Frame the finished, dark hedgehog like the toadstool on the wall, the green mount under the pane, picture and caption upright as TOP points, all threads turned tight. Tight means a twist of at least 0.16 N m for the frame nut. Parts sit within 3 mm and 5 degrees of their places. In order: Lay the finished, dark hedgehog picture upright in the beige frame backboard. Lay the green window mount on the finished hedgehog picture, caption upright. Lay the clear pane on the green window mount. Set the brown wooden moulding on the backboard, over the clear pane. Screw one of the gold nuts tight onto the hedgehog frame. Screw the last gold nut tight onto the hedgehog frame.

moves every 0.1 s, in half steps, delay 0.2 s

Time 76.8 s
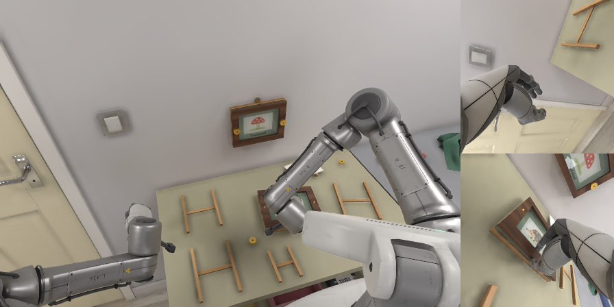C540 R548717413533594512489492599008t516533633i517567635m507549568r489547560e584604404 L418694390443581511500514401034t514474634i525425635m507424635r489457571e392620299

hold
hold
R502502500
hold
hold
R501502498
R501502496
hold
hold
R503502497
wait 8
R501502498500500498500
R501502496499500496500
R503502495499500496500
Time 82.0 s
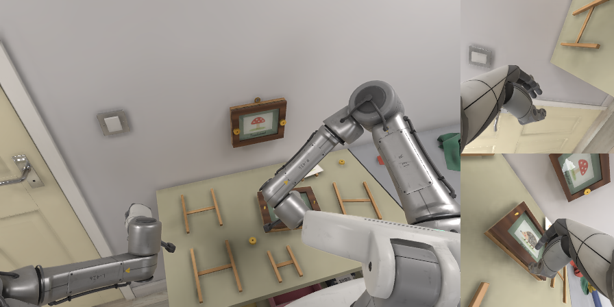C540 R548709412537592511488492599020t514525634i516576635m507547580r489543571e584598402 L418694390443581511500514401034t514474634i525425635m507424635r489457571e392620299

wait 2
Lt500500501
Lt500502501i500496501m499503499
Lt498512502i498485503m498516489
Lt496524501i496476502m498523472
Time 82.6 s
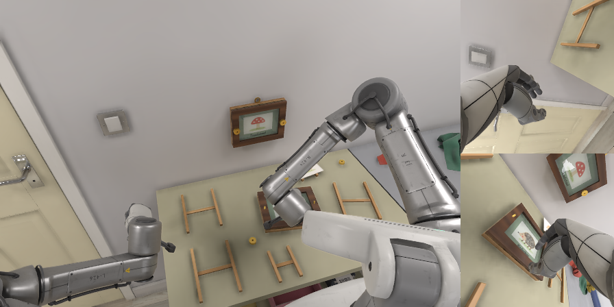C540 R548707412537592511488492599020t514525634i516576635m507547580r489543571e585596401 L418694390443581511500514401034t514475634i525425635m507424635r489457571e392620299

Lt495529499i495471499m500523454
Lt496523497i494479497m499511464
Lm501504482
Li496497499m502501493
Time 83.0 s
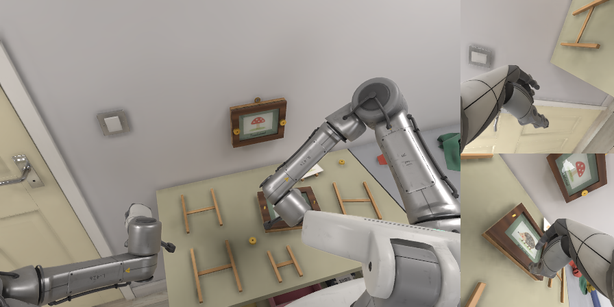C540 R548707412537592511488492599020t514525634i516576635m507547580r489543571e585596401 L418694390443581511500514401057t510498636i523400637m505450603r489457571e392620299

Lm501500495
Rt500499500 L504498499t500498500i499501500
R507498496500496502500t500501500i500498500 L516498500t501495501i500505501
R513494495499488504500t500499500i499500500 L533500500t501492501i500508501
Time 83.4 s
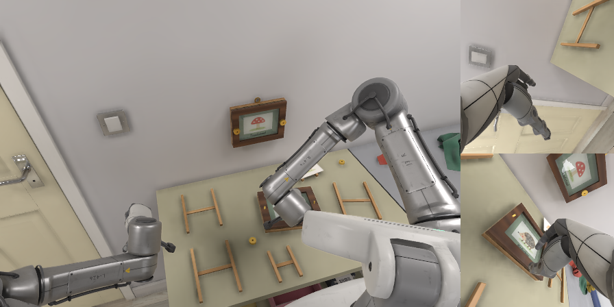C540 R548707412537592511488492599020t514525634i516576635m507547580r489543571e585596401 L418694390443581511500514401073t509510633i517388634m507453582r489457571e392620299

R521492493497476511500t500501500i500498500 L563502505501494496500t502491500i500510500
R525492492494462518500t500506499i501493498m500500498r500500499 L595504507501488487500t502490500i500510500
R529492493494452524500t501511498i502488497m500500496r500500497 L616506510501484481500t502490500i500510500e535522607
R532492490492444527500t500499501i500502501m500500501r500500501 L627508512504478476500t502490500i500510500e544522617
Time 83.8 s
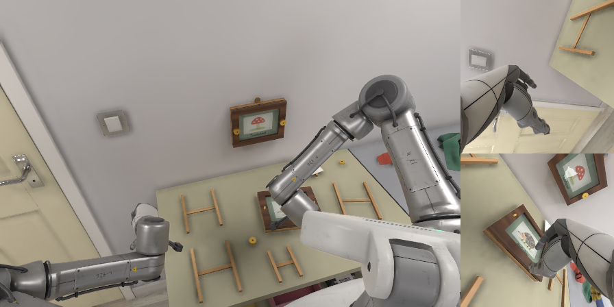C540 R550707412534593513482493598020t514525634i516576635m507547580r489543571e591594401 L423694390443582511501514401062t510503634i516396636m507453581r489457571e393622305

R530500488491440529500i499507502e669518474 L629508511504476474500t502490500i500510500
R524510490491440529500r500500502e683554466 L626508510503476472500t502490500i500510500
R519516495494448526500i499502500e660566464 L627508512503476472500t502490500i500511500
R514518499495456522500t500499500e615562467 L626508510504476474500t502491500i500505500
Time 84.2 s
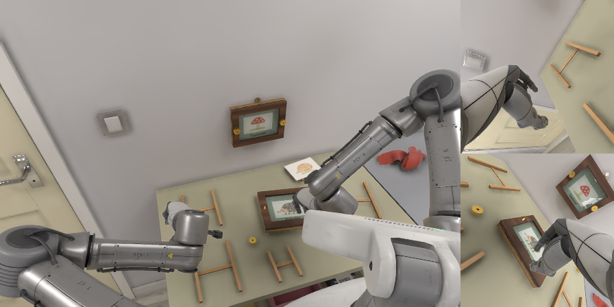C540 R555706410507598516443491582016t515528634i517574635m507547580r489543571e621593398 L452697393458591505520515403040t512488634i516411635m507453581r489457571e402628329

R506522500496470516500e571556480 L624510510504476474500t500502500i500502500
R502528500498486509500e540552494 L624510508503476472500t500491498i501514497m500500498r500500498e587522585
R500526498499494504500e521544501 L622512509503476472500t500501500i500502500m500500499r501500500e596478579
R500520498e511534503 L617514508504478474500t500498500e600460572
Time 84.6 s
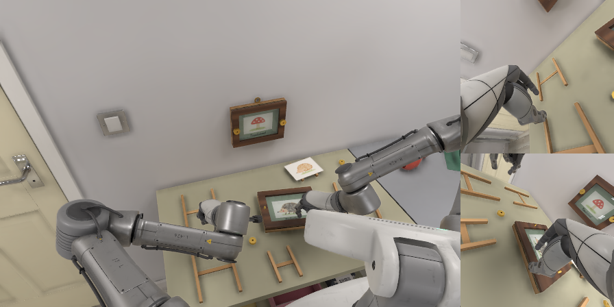C540 R557710409488599511421484560019t515526634i516575635m507547580r489543572e647605391 L481699396477597502540512409026t514479634i517420636m507453581r489457571e418636351

R502518500e507528504 L594524505503482481500t500501501m500500501r500500501e579492550
R500516498e505526505 L563538503502488485500e549530529
R500518498e503530503 L531540500
R500522498e501526506 L508532500
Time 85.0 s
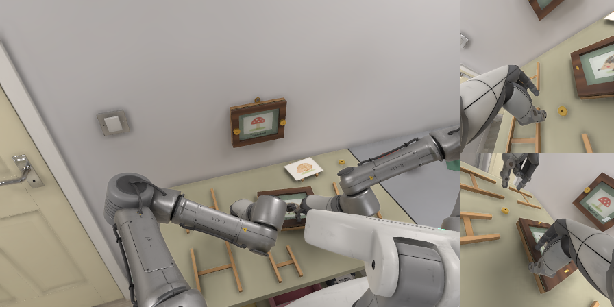C540 R557715409486598510420482557019t515526634i516576635m507547580r489543572e650613391 L507704398494600502556505418023t514477634i517422636m507453580r490457571e439633366

R500524498e496524507 L498518500
Re490512511
hold
hold
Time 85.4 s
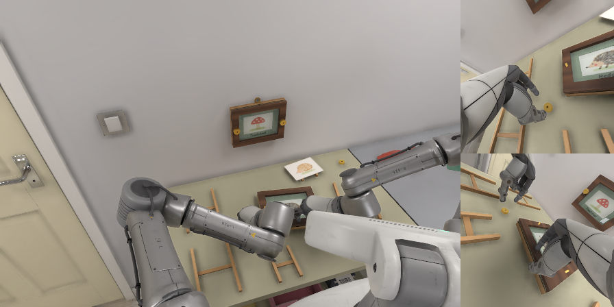C540 R557716409484598512420480557019t515526634i516575634m507547580r489543572e653617390 L511711398498600503558504419023t514477634i517422636m507453580r489457571e443639368

Ri501500502
hold
hold
L496500501
Ri500501501
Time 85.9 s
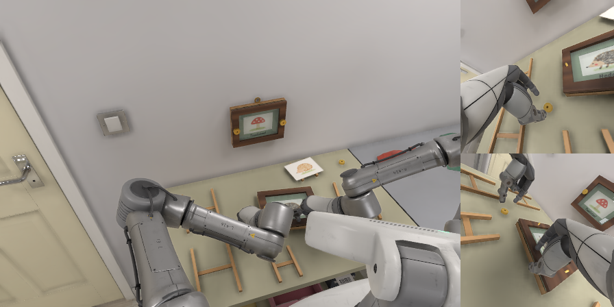C540 R557715409483598512421479557019t515526634i516575635m507547580r489543572e653617390 L511711398498600503558504419023t514477634i517422636m507453580r489457571e442639368

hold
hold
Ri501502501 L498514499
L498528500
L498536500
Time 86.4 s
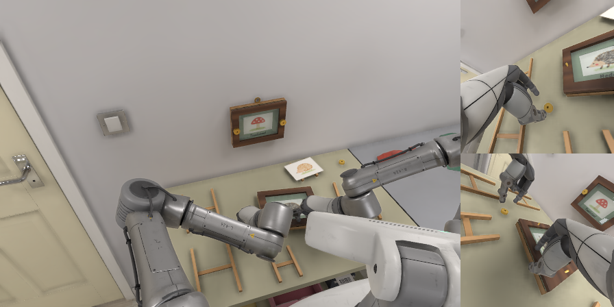C540 R557715409483598512421479557019t515526634i516575635m507547580r489543572e653617390 L511711398498600503558504419023t514477634i517422636m507453580r489457571e442639368

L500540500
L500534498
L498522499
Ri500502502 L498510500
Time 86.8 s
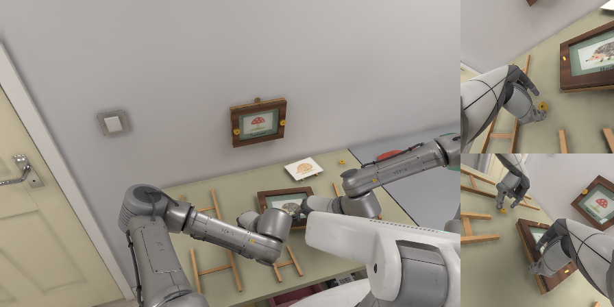C540 R557716409483598512421479557019t515526634i516575635m507547580r489543572e653617390 L511719398497600503558504419023t514477634i517422636m507453580r489457571e443644367

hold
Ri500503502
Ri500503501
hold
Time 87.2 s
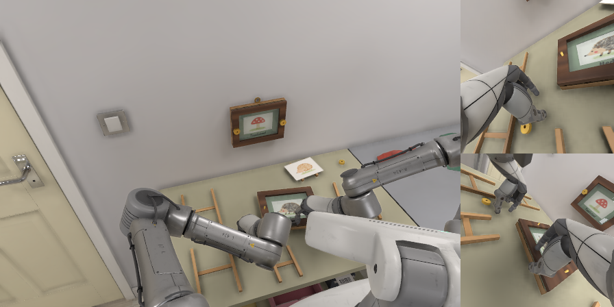C540 R557715409483598512421479557019t515526634i516575636m507547580r489543572e653617390 L511721398498600503558504419023t514477634i517422636m507453580r489457571e443647367

hold
L498490499e500486502
L498478499
Ri500504501 L500462500
Ri500504500 L500454500
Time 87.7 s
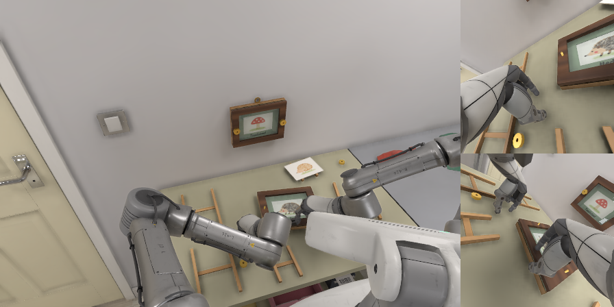C540 R557715409483598512421479557019t515526634i516575636m507547580r489543572e653617390 L511721398498600503558504419023t514477634i517422636m507453580r489457571e443645367

L498464500
L498478500
L498488500
hold
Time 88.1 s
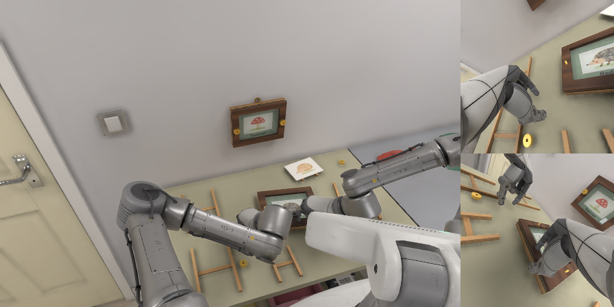C540 R557716409483598512421479557019t515526634i516576635m507547580r489543572e653617390 L511713398498600503558504419023t514477634i517422636m507453580r489457571e442640367

Ri501503502
hold
hold
Ri500503502
hold
L500502500
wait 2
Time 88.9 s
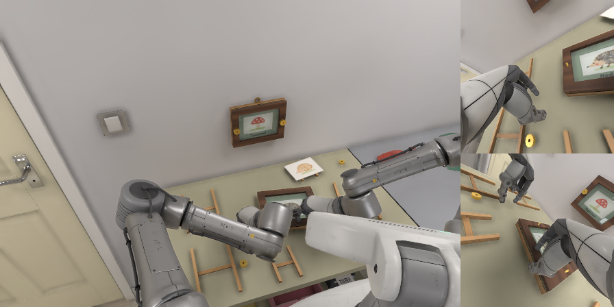C540 R557715409483598512421479557019t515526634i516575636m507547580r489543572e653617390 L511711398498600503558504419023t514477634i517422636m507453580r489457571e442640367

hold
R500512498e489506507 L498488499
R500496498i500504501e498498500 L494476491
R498474499e505486495 L485476465e484482492
R497456497i500501500e504474491 L476484438e475490490
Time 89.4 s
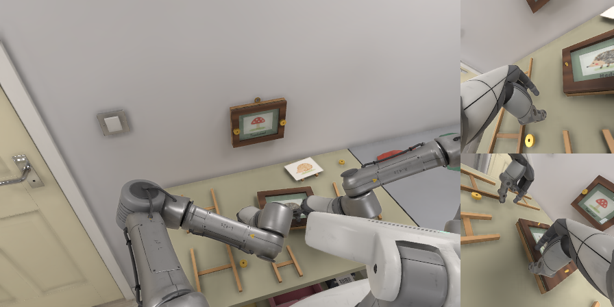C540 R557715409484598512421480557019t515526634i516576636m507547580r489543572e654617390 L511710398498600503558504419023t514477634i517422636m507453580r489457571e442639367

R499480494i500498499 L475500434e478508487
R499516496i500497499 L480512445500498500500e483516490
R500530500 L488520470e490518494
R500524500 L496520491e495516497
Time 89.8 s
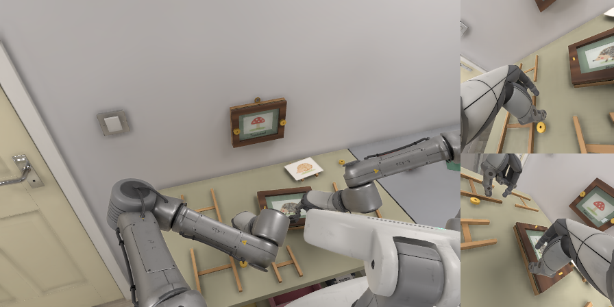C540 R557710409486598511420482558021t515526634i517578636m507547580r489543572e655614388 L507707388498600503558504419023t514477634i517422636m507453580r489457571e437638365

R500518498 L500512498e500508500
R499516496e501526504
R499520496e505534503 L499500496
R500524498
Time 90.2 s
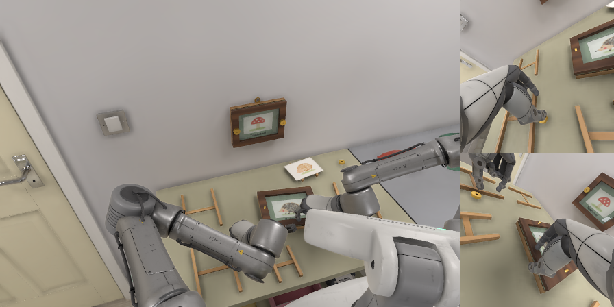C540 R557715410485598510420482558019t514526634i517576635m507547580r489543572e655618389 L505711385498600503559504419023t514477634i517422636m507453580r489457571e436641364

hold
hold
hold
hold
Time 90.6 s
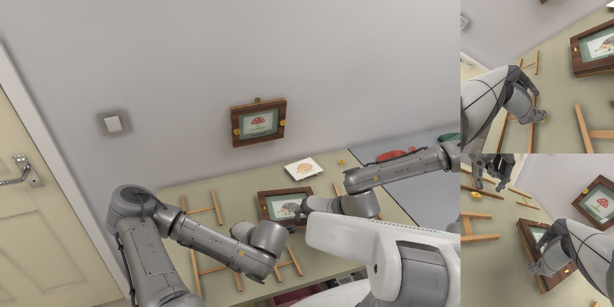C540 R557716409484598512421480557020t514526634i516576635m507547580r489543572e657622388 L506711384498600503559504419023t514477634i517422636m507453580r489457571e436641365

L496504491
L491510482
L487522472e485530489
L486530468e475584473
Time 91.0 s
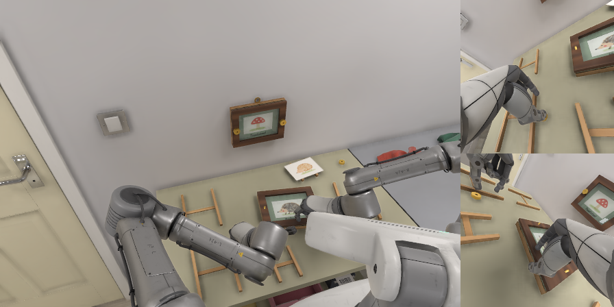C540 R557716409483598512421480557019t514526634i516575635m507547580r489543572e657622388 L505712383498600503559504419023t514477634i517422636m507453580r489457571e436641364

L488534476e482576476
Ri500500502 L494534491e497522495
L500526498e501496504
L500516500
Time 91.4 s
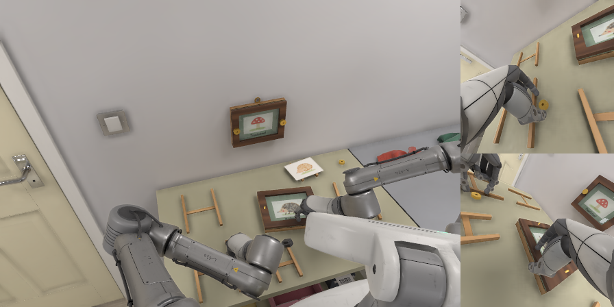C540 R557716410484598512421480557019t514526634i516575635m507547580r489543572e657622388 L502718377498600503559504419023t514477634i517422636m507453580r489457571e433653360

R501524498i501501501 L500510500
Ri501501501
hold
hold
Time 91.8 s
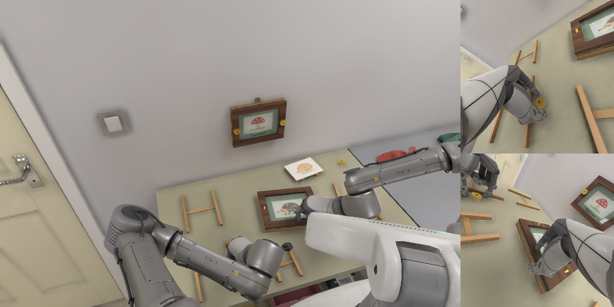C540 R557715409483598512421479557019t514526634i516575636m507547580r489543572e657622388 L503721377498600503559504419023t514476634i517422636m507453580r489457571e433653361

Ri501501500 Lt501496500i500504500
Lt501493500i499507500
Lt502489500i500510500
Li500506500
Lt501495500i501506500
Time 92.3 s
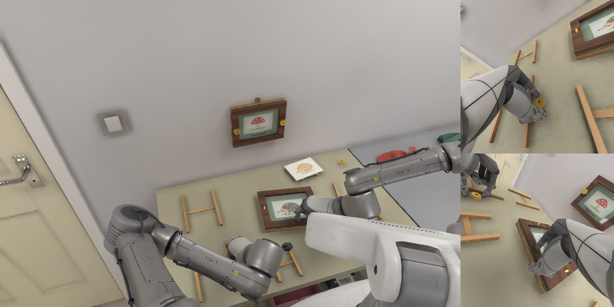C540 R557716409483598512421479557020t514526634i516576635m507547580r489543572e657623388 L503721377498600503559503419019t514475634i516425636m507453580r489457571e433653361

Lt500500499i500502500
Lt500496498i500506498m500500499r500500499
Lt501491498i501510497m500500497r500500497
Lt501488497i502511496m500500496
